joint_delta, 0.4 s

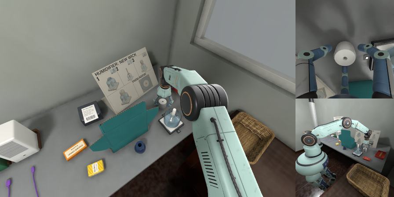R joints -25 61 53 -3 60 -165, 591 289 40, -1 0 -100, -98 -20 1, 75, tips 0 -45 147, 40 23 147, -39 23 147. Torso joints 292. Base. Head 17 50. Camera 45 232 720, 61 18 -77, 29 -96 0

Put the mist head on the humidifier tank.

R500507502500489500501t500500500i500500500m499500500
